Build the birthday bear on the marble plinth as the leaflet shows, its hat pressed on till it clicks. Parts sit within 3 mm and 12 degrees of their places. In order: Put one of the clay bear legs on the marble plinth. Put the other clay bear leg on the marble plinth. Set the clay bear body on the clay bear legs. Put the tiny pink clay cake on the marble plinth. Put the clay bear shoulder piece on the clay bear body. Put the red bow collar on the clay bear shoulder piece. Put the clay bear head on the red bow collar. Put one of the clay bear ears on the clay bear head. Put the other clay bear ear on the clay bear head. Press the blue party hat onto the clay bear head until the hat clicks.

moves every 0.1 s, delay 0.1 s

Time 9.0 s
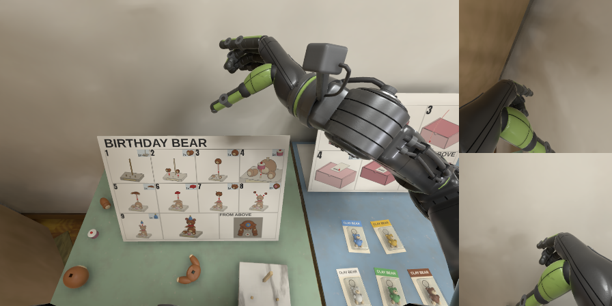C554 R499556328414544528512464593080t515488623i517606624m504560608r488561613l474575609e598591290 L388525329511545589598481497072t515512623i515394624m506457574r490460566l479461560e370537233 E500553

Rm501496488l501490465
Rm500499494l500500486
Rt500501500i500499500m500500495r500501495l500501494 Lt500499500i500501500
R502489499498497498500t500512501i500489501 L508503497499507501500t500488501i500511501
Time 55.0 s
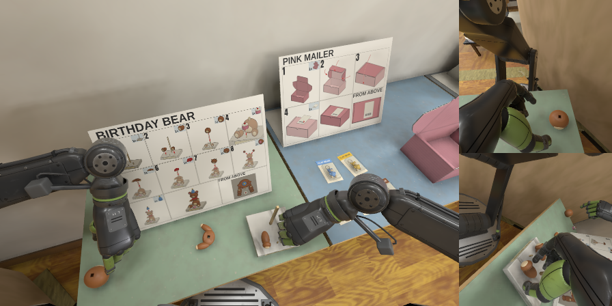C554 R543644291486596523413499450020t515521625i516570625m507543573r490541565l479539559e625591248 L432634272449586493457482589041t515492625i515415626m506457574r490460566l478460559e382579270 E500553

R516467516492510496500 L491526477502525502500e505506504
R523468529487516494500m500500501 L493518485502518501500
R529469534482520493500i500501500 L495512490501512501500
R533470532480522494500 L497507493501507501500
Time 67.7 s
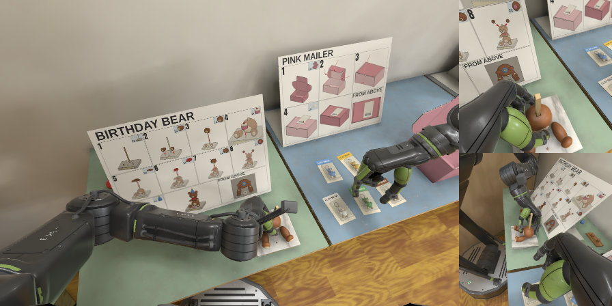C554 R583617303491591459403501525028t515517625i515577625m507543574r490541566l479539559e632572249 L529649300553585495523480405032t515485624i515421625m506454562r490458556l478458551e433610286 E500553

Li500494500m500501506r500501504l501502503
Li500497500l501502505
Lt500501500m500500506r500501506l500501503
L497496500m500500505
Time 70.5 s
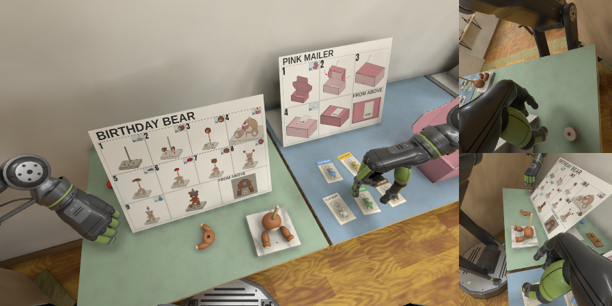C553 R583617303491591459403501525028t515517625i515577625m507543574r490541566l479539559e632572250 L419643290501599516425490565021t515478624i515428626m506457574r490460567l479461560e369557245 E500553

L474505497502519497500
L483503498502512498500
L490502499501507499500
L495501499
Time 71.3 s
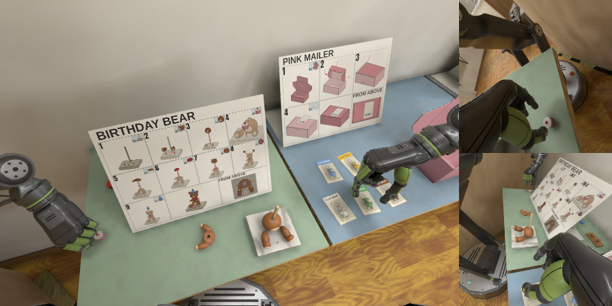C553 R583617303491591459403501525028t515517625i515577625m507543574r490541566l479539559e632572249 L410645289508598517439491579021t515478624i515428626m506457574r490460567l479461560e369557244 E500553

hold
L500499500
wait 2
L502507501
L503516503
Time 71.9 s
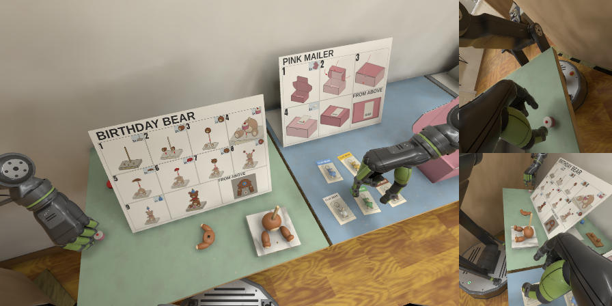C553 R583617303491591459403501525028t515517625i515577625m507543574r490541566l479539559e632572250 L411646290508598518439491579021t515478624i515428626m506457574r490460567l479461560e369557246 E500553

L503519503e503503516
L503518503i500502499
L502514503t500496500i500506499m500500499r500500499l500500499
L501511500t500501500i499500500m500499500
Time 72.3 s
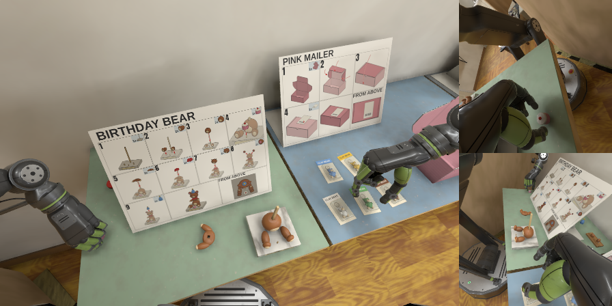C554 R583617303491591459403501525028t515517625i515577625m507543574r490541566l479539559e632572249 L412653291507598517439491579020t515478624i516429625m506457574r490460566l479461560e370558250 E500553

L500506499t500496500i500504500m500500499
Lt500501500i500499500m500500501
Lt500495499i500504499m500500499
L500500500t500496500i500505500m500500501
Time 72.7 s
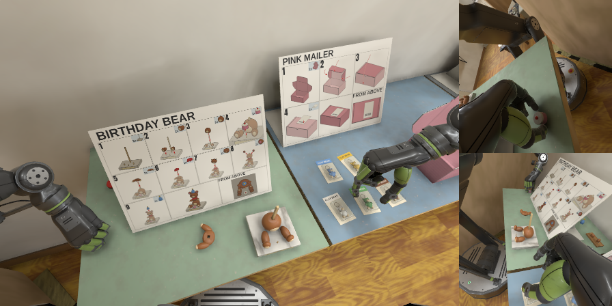C553 R583618303491591459403501525028t515517625i515577625m507543574r490541566l479539559e632572250 L412655291508598517439491579016t515475624i515431625m506457574r490460566l478461559e370559253 E500553

Lt500500501i500501500
Lt500497500i500503500m500500499r500500499
Lt500490498i501509498m500500497r500500497l501500497
L500500499t501486496i502513497
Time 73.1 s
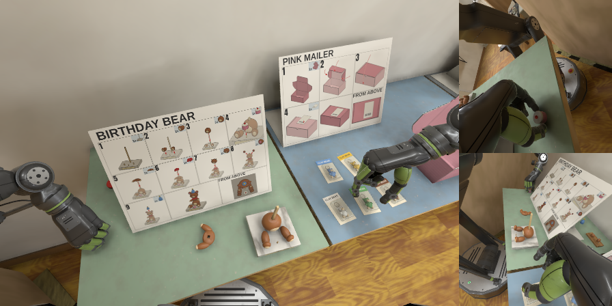C554 R583617303491591459403501525028t515517625i515577625m507543574r490541566l479539559e632572249 L412655291508598517439491579011t515472624i515435625m506457573r490460565l478461559e371559253 E500553

Lt501488497m500500497r500500497
L500498499i501511497m500500497r500500497l501499498
L500491499i501511497m500500497l501499498
L500484499t501489497i501512497m500500497r500500497l500500498
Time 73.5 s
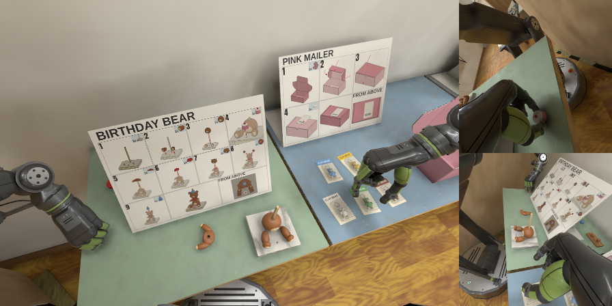C554 R583617303491591459403501525028t515517625i515577625m507543574r490541566l479539559e632572249 L412654291508598517439491579007t515469624i515437625m507457569r490460561l479460555e370559252 E500553

L500481499m500500497l500500498
L500482499t501488497m500500497r500499497l500500498
L500489499
Li502512496m500499498r500499498l500499498
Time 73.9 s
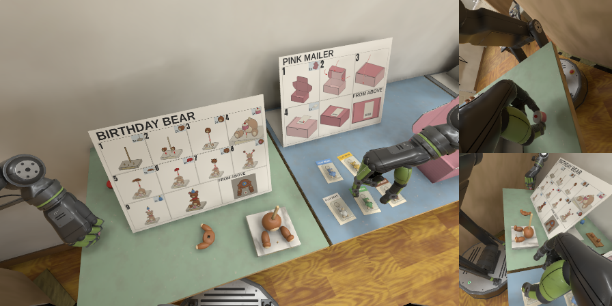C553 R583617303491591459403501525028t515517625i515577625m507543574r490541566l479539559e632572249 L412648291507598518439491579007t515469624i515437625m507456565r490459558l479460553e370558249 E500553

L500499500
hold
L502498499m500499499r499499499l500499499
L513490498
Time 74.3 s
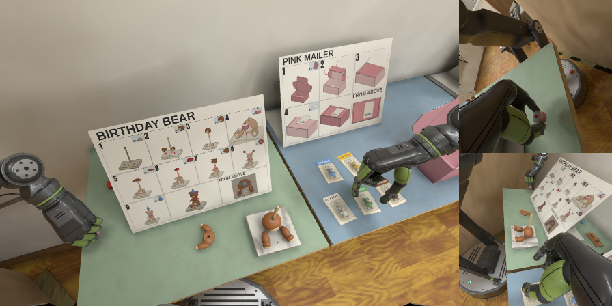C554 R583617303491591459403501525028t515517625i515577625m507543574r490541566l479539559e632572249 L412647291508598517439491579008t515469624i515438625m507455564r490459557l478459551e370557248 E500553

L525482498
L539478498
L550479497e504497519
L556483497e508498529
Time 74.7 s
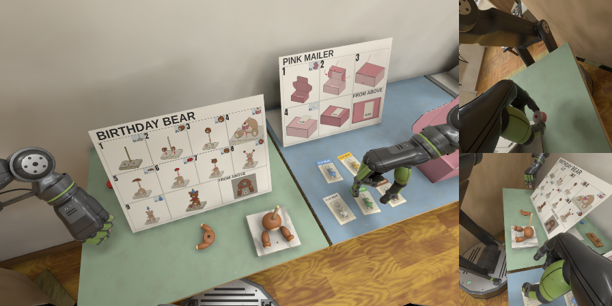C553 R583617303491591459403502525028t515517625i515577625m507543574r490541566l479539559e632572250 L428639291507598518439490579008t515469624i515438625m507455563r490458556l478458551e370557253 E500553

L557489497e512500536
L558494496499500499500e517503542
L558498496
L558500497
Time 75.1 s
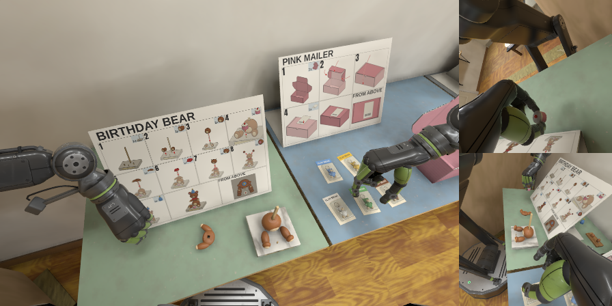C554 R583618303491591459403501525028t515517625i515577625m507543574r490541566l479539559e632572249 L450637290507598517439491579008t515469624i515438625m507455563r490458556l478458551e375557265 E500553

L558499497
L557499497500500499500e537506546
L558499496e543506545
L558500497499500499500e548506542
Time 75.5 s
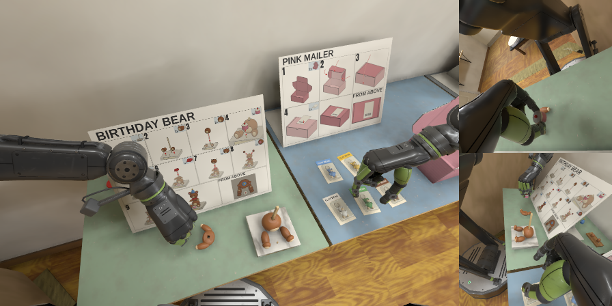C554 R583617303491591459403501525028t515517625i515577625m507543574r490541566l479539559e632572249 L478637289508598517439491579008t515469624i515438625m507455563r490458556l478458551e393560291 E500553

L558499497
L558499497
L557500497
L557502497e556509521
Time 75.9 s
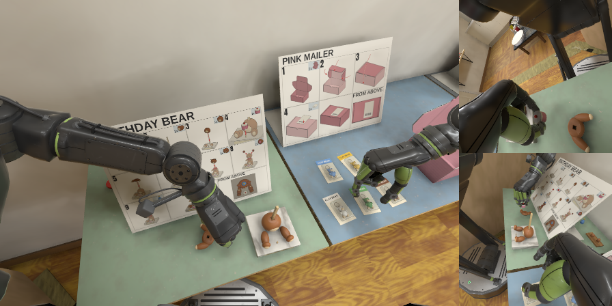C554 R583617303491591459403501525028t515517625i515577625m507543574r490541566l479539559e632572249 L503637289508598516439492579008t515469624i515438625m507455563r490458556l478458551e416564305 E500553

L557505497e556509516
L553510497e553512510
L547516497e548517504
L535517498500500499500e536516500
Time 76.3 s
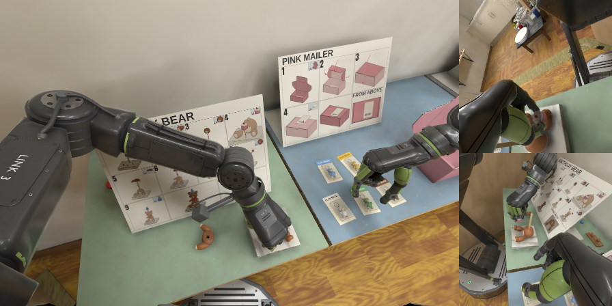C554 R583618303491591459403501525028t515517625i515577625m507543574r490541566l479539559e631572249 L526641288508598516439492579008t515469624i515438625m507455563r490458556l478458551e439569310 E500553

L522515499e523513498
L509512500e512509498
L503509500
L500505500
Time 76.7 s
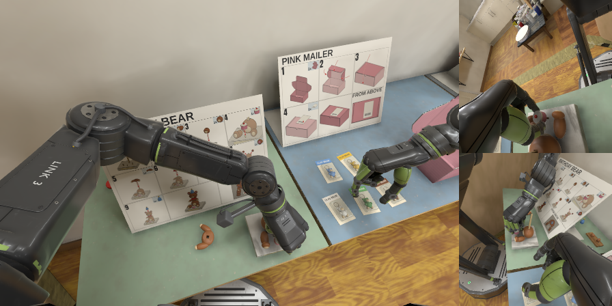C554 R583618303491591459403501525028t515517625i515577625m507543574r490541566l479539559e631572249 L533647288508598516439492579008t515469624i515438625m507455563r490458556l478458551e445573309 E500553

L499501499
hold
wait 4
L498499499
hold
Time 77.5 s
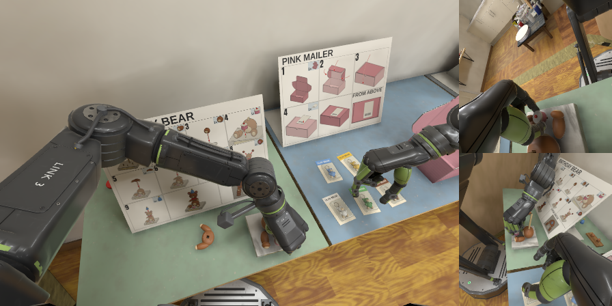C554 R583618303491591459403501525028t515517625i515577625m507543574r490541566l479539559e632572249 L533648288509598516439492579008t515469624i515438625m507455563r490458556l478458551e446574309 E500553

hold
hold
L499499499499500499500
L498499499498500499500
L498501500498500499500
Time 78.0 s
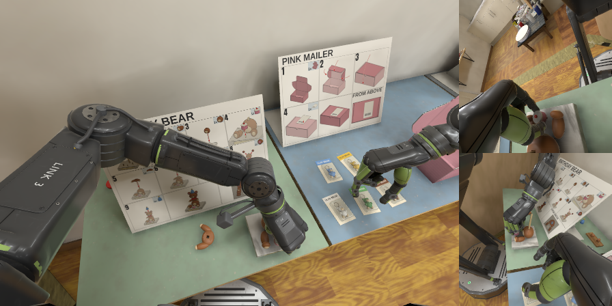C554 R583618303491591459403501525028t515517625i515577625m507543574r490541566l479539559e632572249 L532648288510598515439494579008t515469624i515438625m507455563r490458556l478458551e445574309 E500553

L498503500
L499505499499500500500
L499505499
L499505499
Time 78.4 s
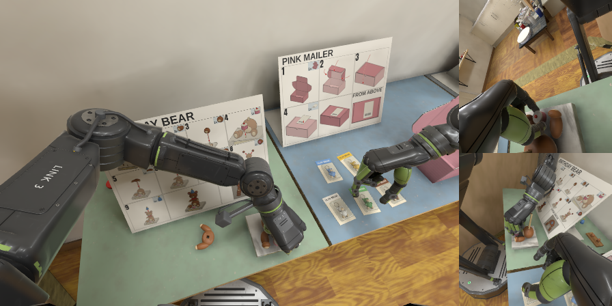C554 R583617303491591459403501525028t515517625i515577625m507543574r490541566l479539559e632572249 L532649288510599513439496579008t515469624i515438625m507455563r490458556l478458551e444577308 E500553

L499505499
L499504499
hold
hold
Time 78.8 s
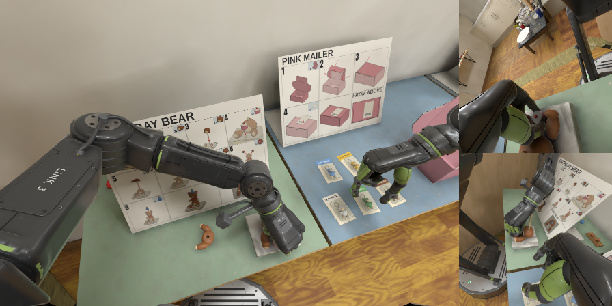C554 R583617303491591459403501525028t515517625i515577625m507543574r490541566l479539559e632572249 L532651288510599513440496580008t515469624i515438625m507455563r490458556l478458551e445578308 E500553

L499496499
L499493499
L500491499
L499491499
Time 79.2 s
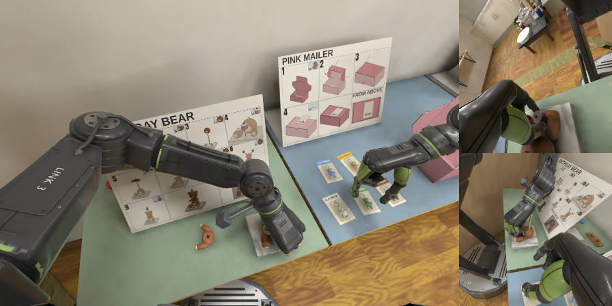C554 R583618303491591459403501525028t515517625i515577625m507543574r490541566l479539559e632572249 L532650288510599513440496580008t515469624i515438625m507455563r490458556l478458551e444577308 E500553

L499494499
L499497499
hold
hold
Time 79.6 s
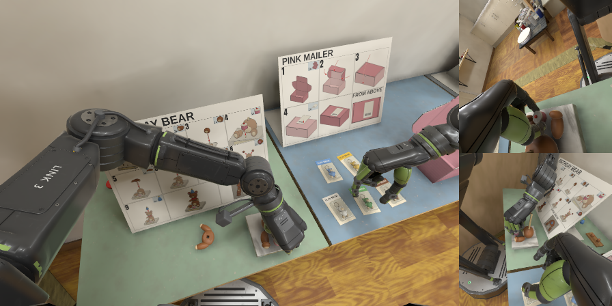C554 R583617303491591459403501525028t515517625i515577625m507543574r490541566l479539559e632572249 L532648288510599513439496579008t515469624i515438625m507455563r490458556l478458551e444576309 E500553

hold
L499499499498500498500
L498499500496500497500
L498502501t503488496r500499500
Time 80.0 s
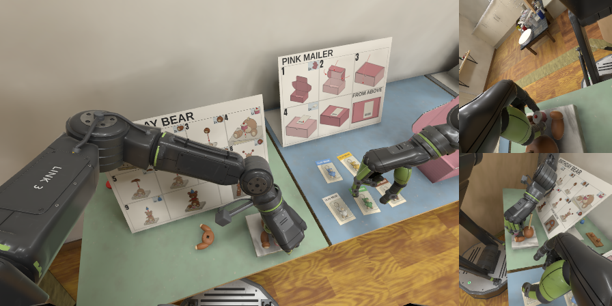C554 R583618303491591459403501525028t515517625i515577625m507543574r490541566l479539559e631572249 L532648288511599511439498580008t515469624i515438625m507455563r490458556l478458551e443576308 E500553

L499504500
L500505499
L500505499t501488497
L499505499
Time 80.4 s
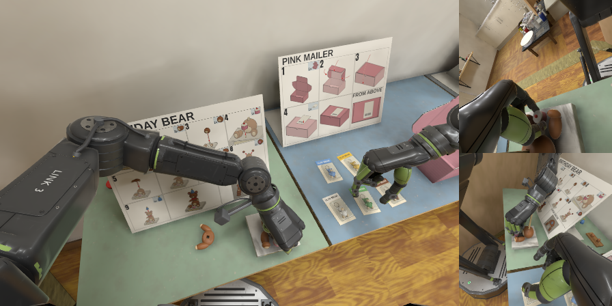C554 R583617303491591459403501525028t515517625i515577625m507543574r490541566l479539559e632572249 L532650288512599509439500580008t517469624i515438625m507455563r490457556l478458551e443579307 E500553

L499504499e502500500
L499502499
hold
Lt499489496
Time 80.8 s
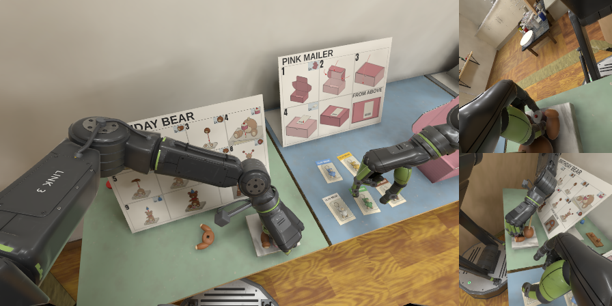C554 R583618303491591459403501525028t515517625i515577625m507543574r490541566l479539559e632572249 L532651288512599510439500580008t517469624i515438625m507455563r490457556l478458551e443579307 E500553

hold
Lt499491498i501509498
Lt500497499i500503499
Lt500501500i500499500
Lt500503500i500497500
Lt500505500i500496500
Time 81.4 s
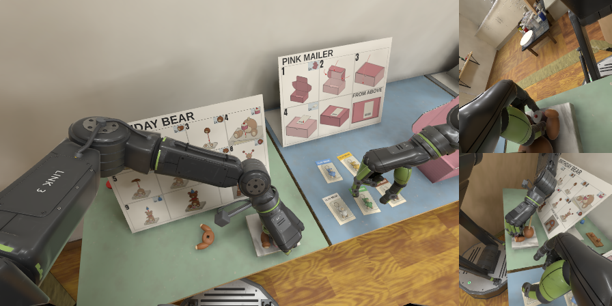C554 R583618303491591459403501525028t515517625i515577625m507543574r490541566l479539559e632572249 L532651288512599510439500580009t517469624i515437625m507455563r490457556l478458551e443579307 E500553

hold
hold
Lt499504501
Lt499505501
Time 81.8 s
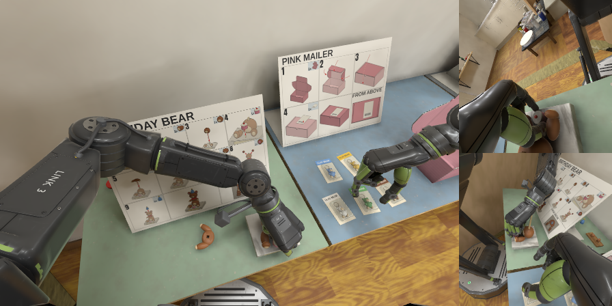C554 R583618303491591459403501525028t515517625i515577625m507543574r490541566l479539559e632572249 L532651288512599510439500580013t517472623i515433625m507455563r490457556l478458551e443579308 E500553

L498496500
L497491500t499506501
L497485499
L496480498t499509500i500495500m500501502r500501502l500501501
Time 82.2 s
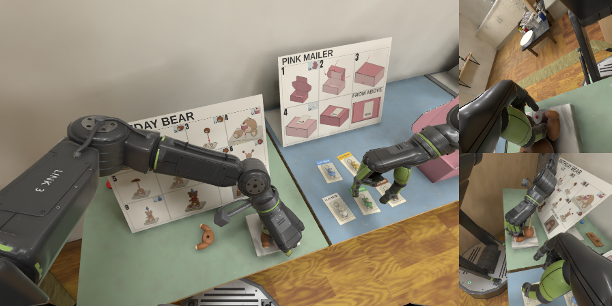C554 R583618303491591459403501525028t515517625i515577625m507543574r490541566l479539559e631572249 L532649288512599510439500579017t517475624i515433625m507455563r490457556l478458551e442577308 E500553

L489472499500499500500t499510500i500491500m500501505r500500504l500501503
L479466500499497501500t499506500m500500506r500501504l501502506e479475505
L464472503496490504500t499502500i500495500m500500506r500502507l500500504
L450484506494481508500m500500505l500500502
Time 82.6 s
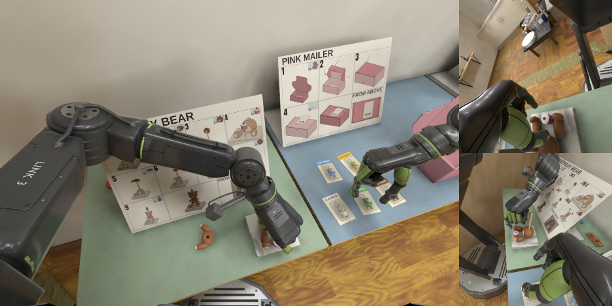C554 R583617303491591459403501525028t515517625i515577625m507543574r490541566l479539559e631572249 L526637288511599509436500577030t516484624i515424625m507455569r490458560l478460555e432568309 E500553

L443494508491475509500m500501504r500501504l500500502
L443500509490474509500r500500502e447489483
L446509508490476507500m500500502e451494479
L452515507492481505500l501500502
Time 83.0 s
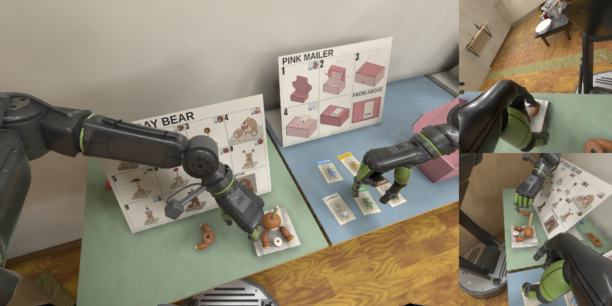C554 R583617303491591459403501525028t515517625i515577625m507543574r490541566l479539559e632572249 L505635291499600499415499553030t515484624i515423625m507456573r490460565l478460557e415564304 E500553

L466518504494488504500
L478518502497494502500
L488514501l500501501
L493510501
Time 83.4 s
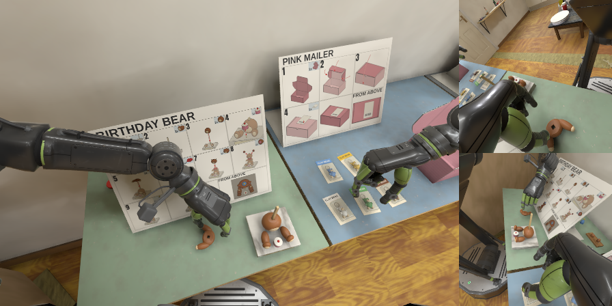C554 R583618303491591459403501525028t515517625i515577625m507543574r490541566l479539559e632572249 L489643293495599489406499535030t515484624i515423625m507456574r490460566l479460559e401567296 E500553

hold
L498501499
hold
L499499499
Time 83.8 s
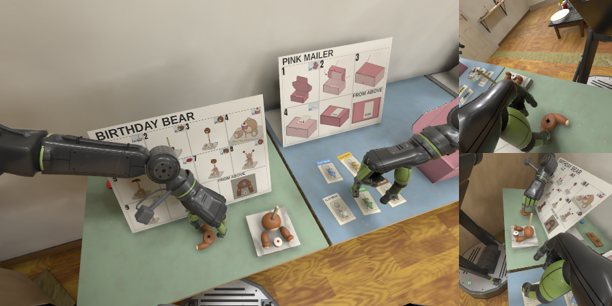C554 R583618303491591459403501525028t515517625i515577625m507543574r490541566l479539559e632572249 L487645293495599490406499535030t515484624i515423625m507456574r490460566l478461560e401568295 E500553

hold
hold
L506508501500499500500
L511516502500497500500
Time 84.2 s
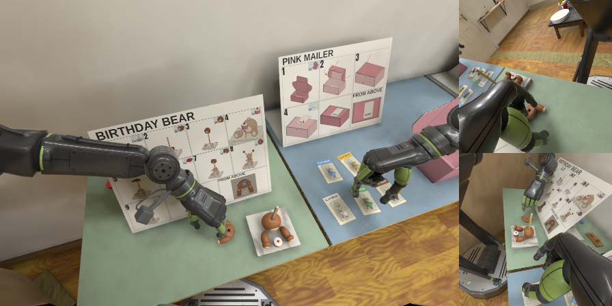C554 R583618303491591459403501525028t515517625i515577625m507543574r490541566l479539559e632572249 L488645293495599490406499535030t515484624i515423625m507456574r490460566l478461560e402569296 E500553

L511520500
L508519500500498500500t500499500
L504517498t500494500i500504500m500500499r500500499l501500499e509508503
L499516498t500489499i500508500m500500497r500500497l501500497
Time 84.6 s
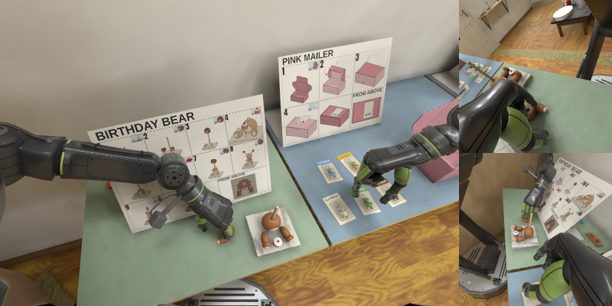C554 R583618303491591459403501525028t515517625i515577625m507543574r490541566l479539559e632572249 L493653293496599489405500532027t515484624i516427624m507456574r490460566l478461560e406573298 E500553

L496516499501500502500t500488498i500507500
Lt501487497i501509499m500500497r500500497l501500497
L492515500t501490498i501509500m500500497r500500497l501500497
Li500508500m500500497r500500497
